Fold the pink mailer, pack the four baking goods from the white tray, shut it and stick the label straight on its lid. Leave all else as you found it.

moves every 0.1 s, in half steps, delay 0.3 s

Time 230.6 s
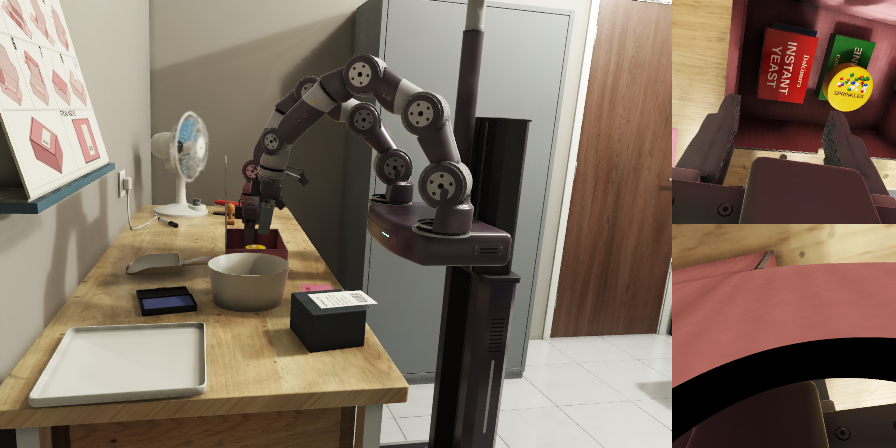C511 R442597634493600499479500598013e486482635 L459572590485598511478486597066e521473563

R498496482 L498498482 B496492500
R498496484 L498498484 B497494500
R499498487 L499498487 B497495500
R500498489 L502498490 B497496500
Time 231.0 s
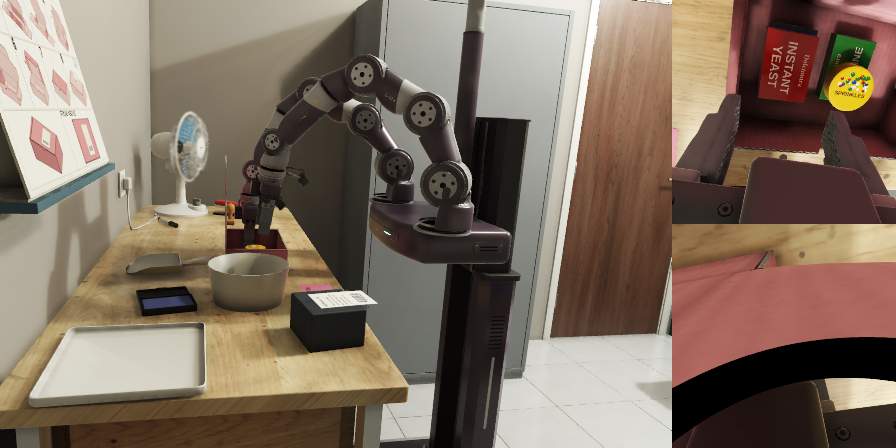C511 R442597634493600499479500598013e487483637 L459572590485598511478486597066e521473565

R501496492 L500498494 B498497500
L501498496
hold
hold
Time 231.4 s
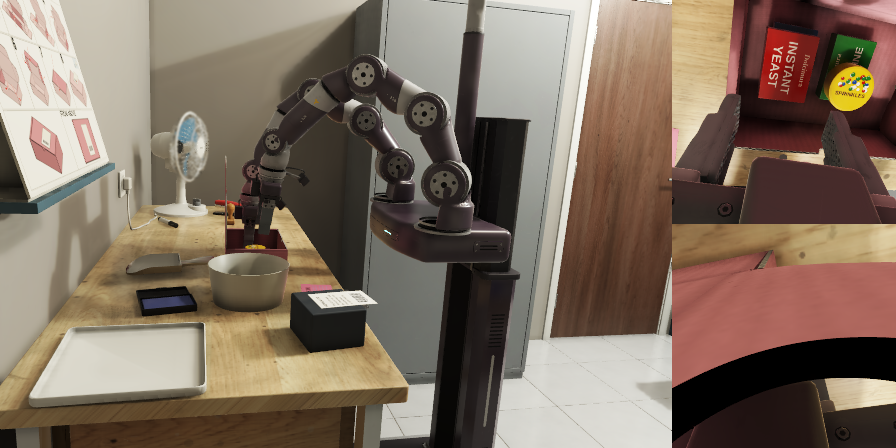C511 R442597634493600498479500598013e487483638 L459572590485598511478486597066e522473566

hold
hold
R503500499 L512494464509502499460
R503504499 L514488428515502499460
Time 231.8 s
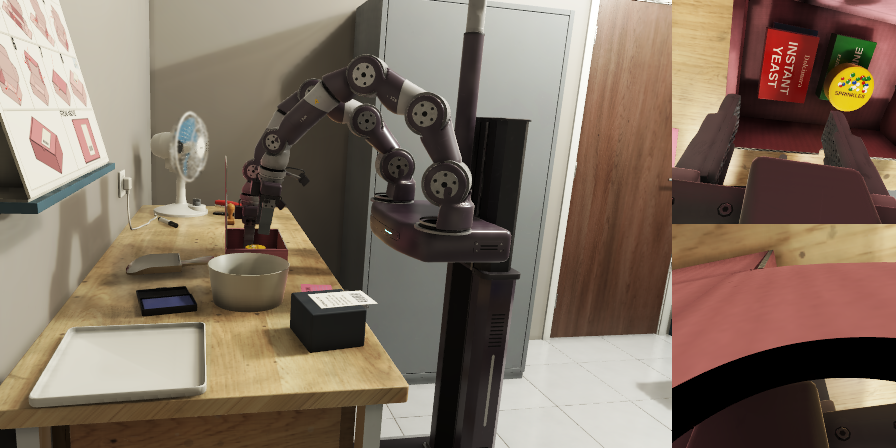C511 R442597634493600499479500598013e487483638 L459572590485598511478486597066e522473566

L496484409516500508460
R503502497 L474482406512496519472
L458482407511492528500
L458482409508490529500
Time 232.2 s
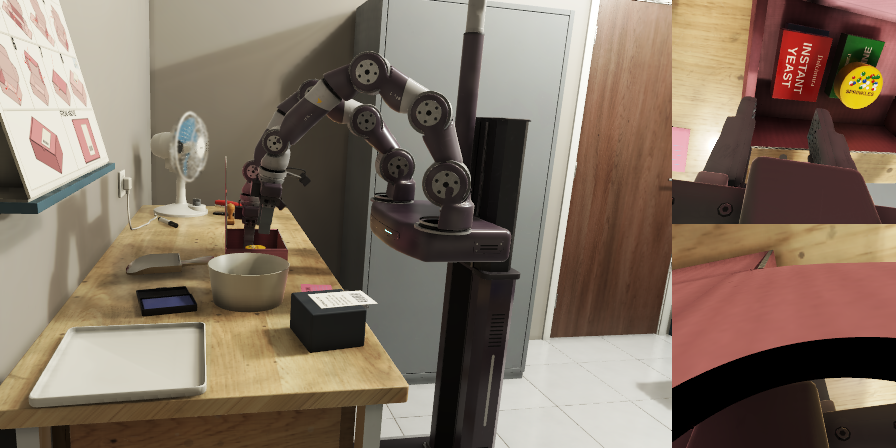C511 R442597634493600498479500598013e487484638 L461570581485597518479479596025e524471558

L452482411507492526500
L443482418506494524500
L427488438504496517500
L415494465
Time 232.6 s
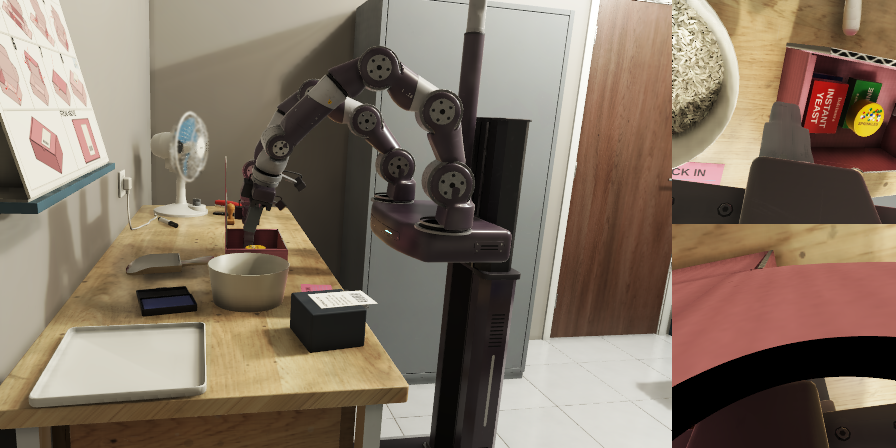C511 R442597634493600498479500598013e487484638 L452567562467591525479468592000e526471548

L420498508501498503500
L439498543
L483496556499500502500
L526496550500502500500
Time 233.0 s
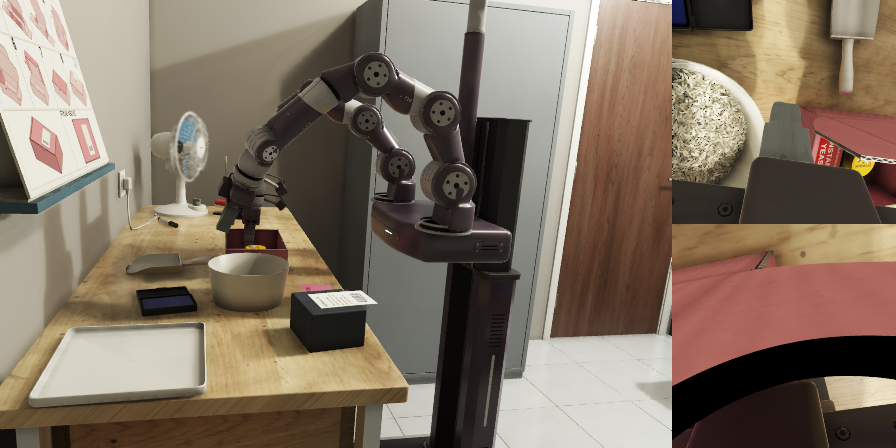C511 R442597634493600498479500598013e487484638 L439565552458587527480463591000e520476544

L561498536499502497500
L577500527500502494500
L579500534501504492500
L571502549501504492500
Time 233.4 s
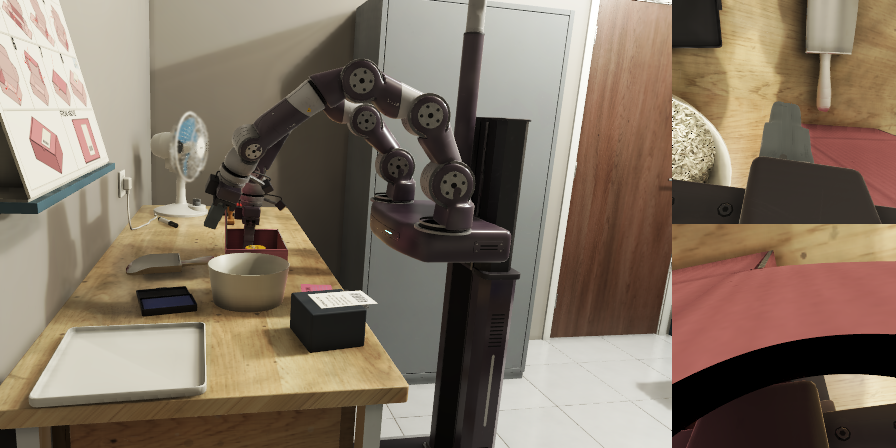C511 R442597634493600498479500598013e487484638 L435565561458587527480463591000e519476549

R502502501 L552500565498502493500
L533498577498502493500
L505494581493502495500
L483494577490500498500
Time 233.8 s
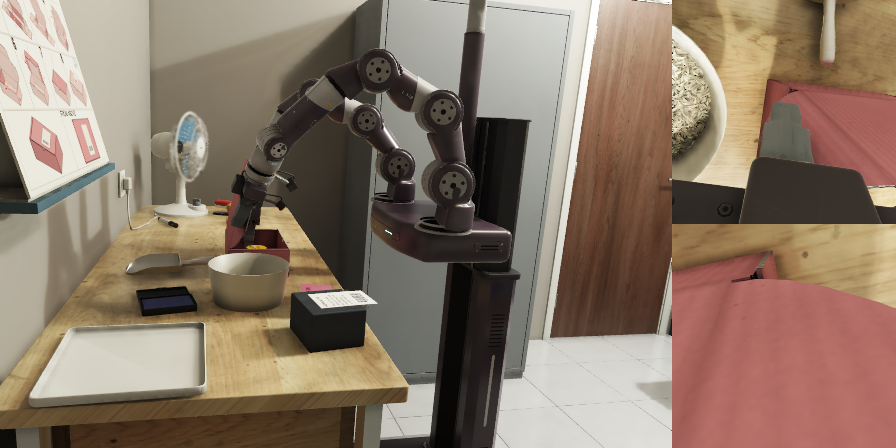C511 R442597634493600498477500597013e487484638 L448565567462588528480463591000e526471551

L460492566487500501500
L441494554487500501500
L426496536487500501500
L425500523489500502500
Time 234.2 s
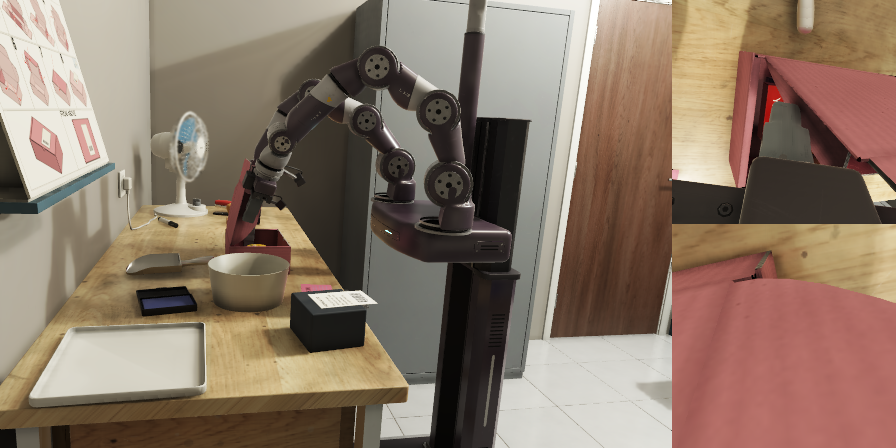C511 R442597634493600498478501598013e487484638 L450565584465591521479470593000e524471561

L451502511
L487500501
L538496489508500501500
L578494474513500501500
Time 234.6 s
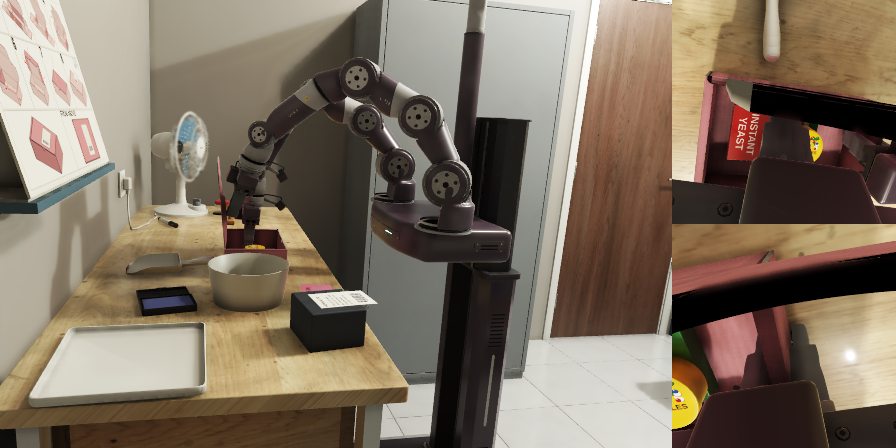C511 R442597634493600498479500598013e487484638 L436565591465593512479479596000e515478567

L588498454517502500500
L576504435518502498500
L552506415516500498500
L530506409511506500500
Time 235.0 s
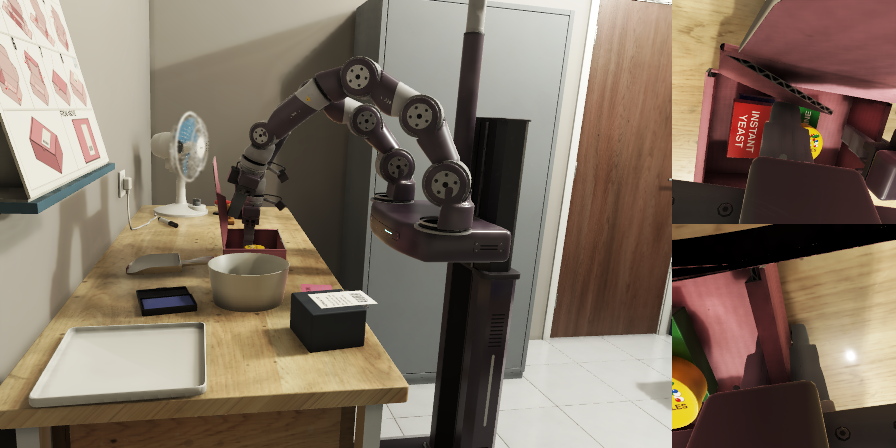C511 R442597634493600498479500598013e487484638 L442564590464592517479475595000e520473564

L520508437501534509500
L518512475492564516500
L520514499488580521500
L521514502487584523500
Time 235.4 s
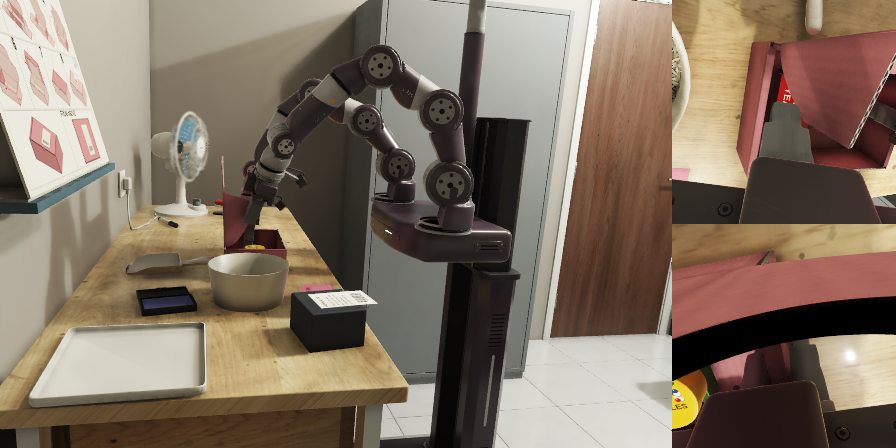C511 R442597634493600498479500598013e487484638 L453565574465590528482465592000e527469554

L522514500487584523500
L522514500487584523500
L522514500489584524500
L523514500489584524500
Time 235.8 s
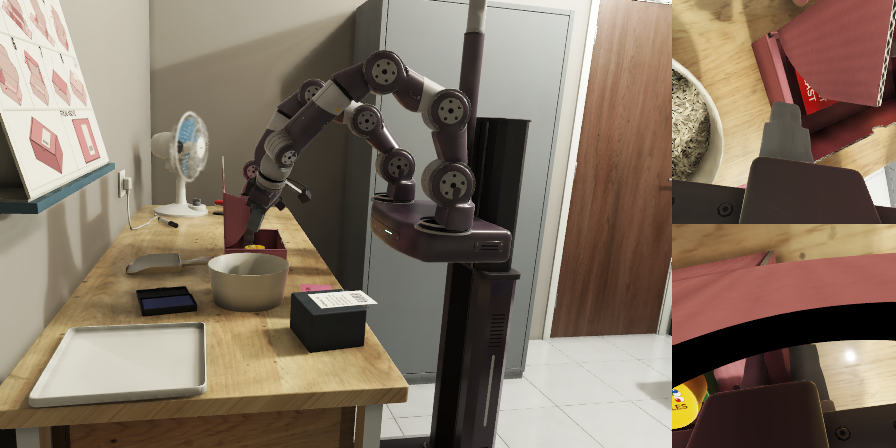C511 R442597634493600498479500598013e487484638 L457569571471587540541473587000e527474549

L524514498489582524500
L522514498489578524500
L513510499492550514500
hold
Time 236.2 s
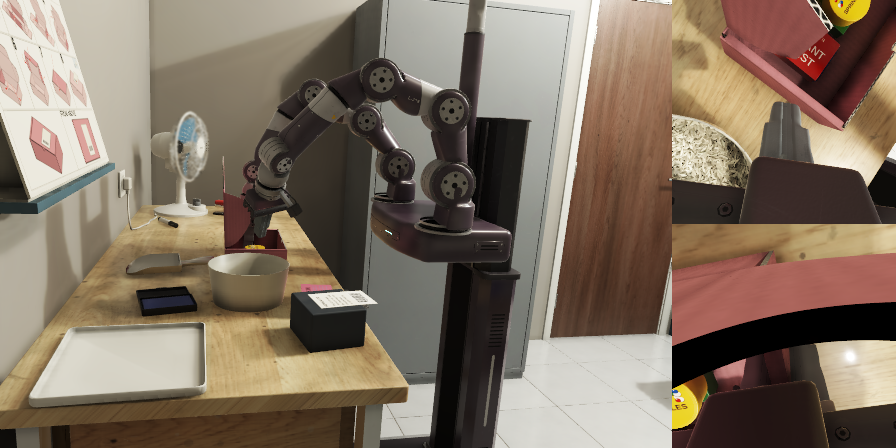C511 R442597634493600498479500598013e487484638 L461572571483586547587490549000e525478547

L502498501
L502498501500500500500
R504502500501500498523 L501500503500500500540
R503498499 L500510511500500500540
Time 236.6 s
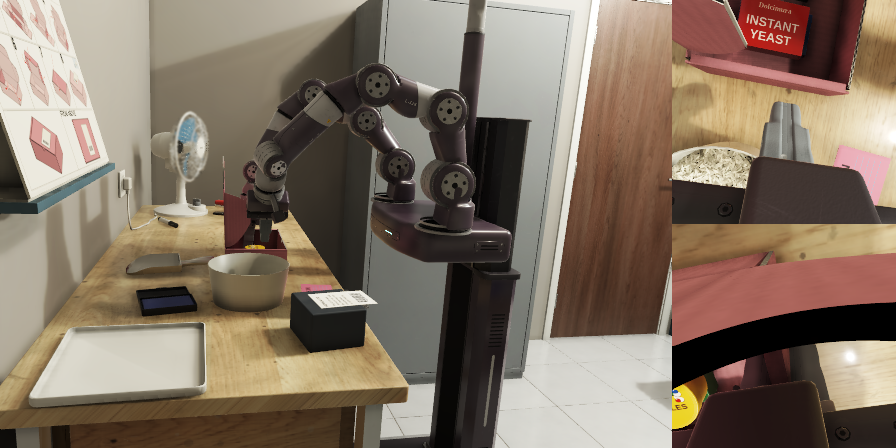C511 R442597634493600498479500598013e487484638 L463574571490587548598500521000e524480547

R501488498500500500500 L498520521500500500540
R500462500 L496528526499502502531
R502440501 L498528527
R501426498 L500526522
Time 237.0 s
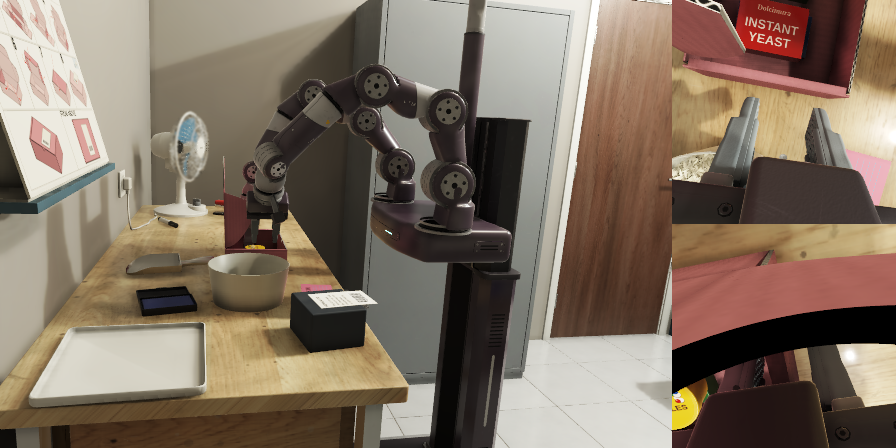C511 R442597634493600498479500598036e487484638 L463575572490587548598499521049e523480547

R503424499 L501524515
R507422505493502502500 L498522510
R511426511486502503500 L499520508
R507452509489500502500 L502512505
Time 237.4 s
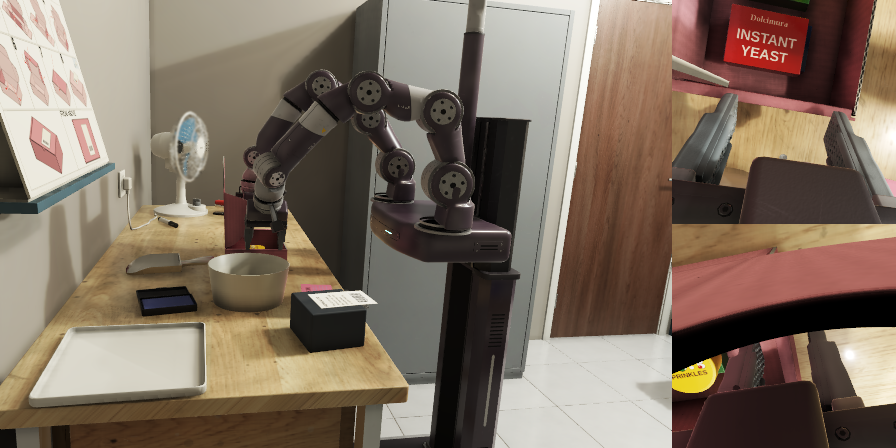C511 R442583634492600498479500598036e494475639 L462582578490587548598500520070e520484550

R505482504
R500498500498500499500
hold
hold
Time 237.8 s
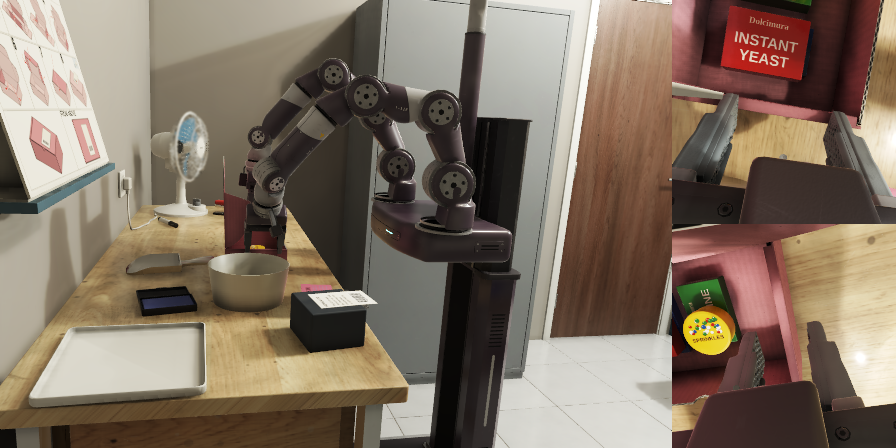C511 R444573635491599491480506598036e500469642 L462583579490587548598500520069e519486550

hold
hold
R499500502
R499500504
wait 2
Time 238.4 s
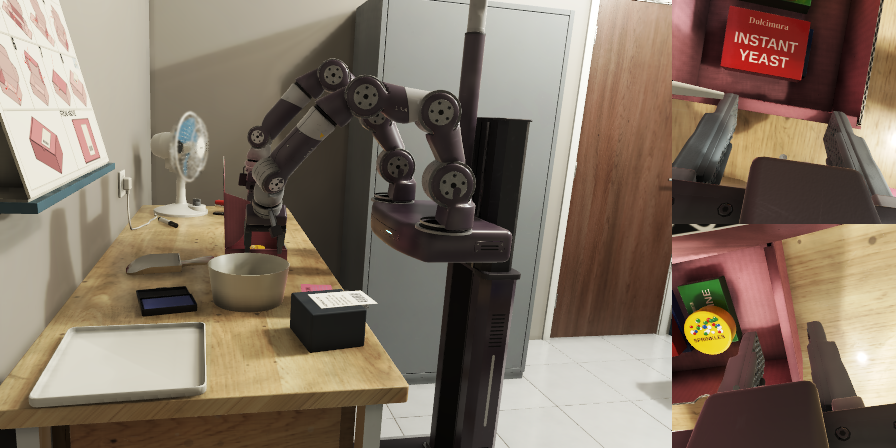C511 R444573635491599491480507598036e500469642 L462583579490587548598500520069e519486550

hold
R468486528484504509464 L502514505
R435472559466506517500 L502518507
R418464576457506522500
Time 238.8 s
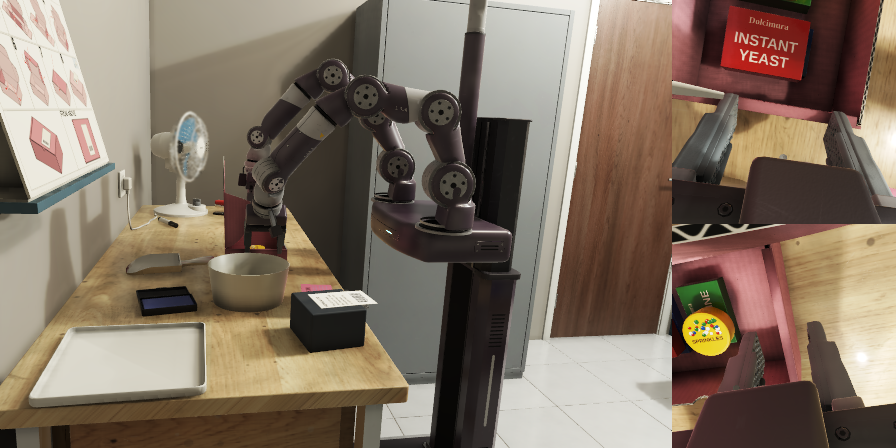C511 R443573635491599491480507598036e499469642 L462583579490587548598500520069e519486550

R413466572459506523500
R401474548468506518500
R395484518479504511500
R407492475
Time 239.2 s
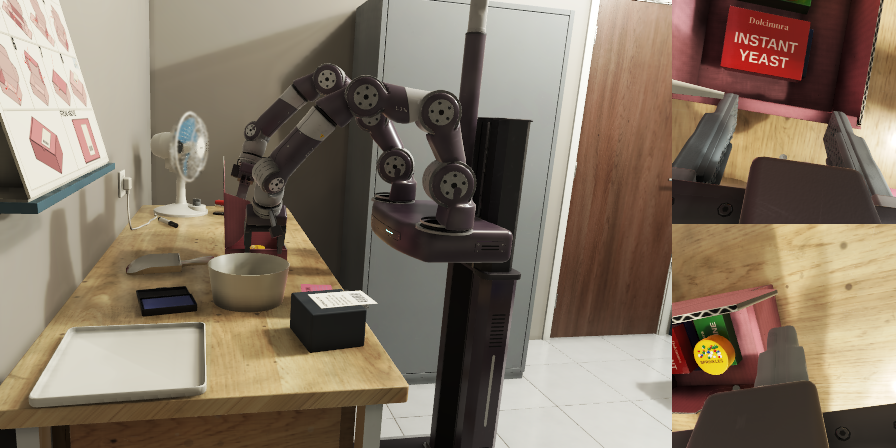C511 R431567646479593470481527594000e497472652 L462583579490587548598500520069e519486550

R436496443
R490498443
R540496464
R572496491501500498500
